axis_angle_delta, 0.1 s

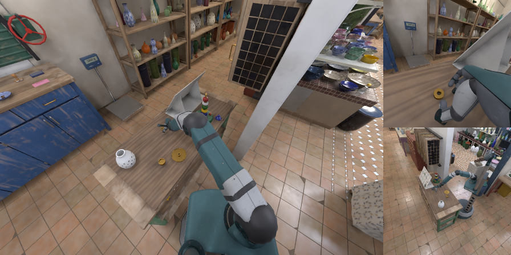R 616 476 42, -4 50 -87, 100 7 0, 25, tips 16 19 107, 16 74 107, 6 44 75. Base. Head 7 52. Camera 15 182 847, 61 7 -79, 12 -99 0

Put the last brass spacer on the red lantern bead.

position: 0.1 0.4 -0.2; rotation: -0.04 0.01 1.00 0.3; gripper: 2.5; thumb: 0.0 0.0 0.0; index: 0.0 0.0 0.0; middle: 0.0 0.0 0.0
base: 0.0 0.0 0.0
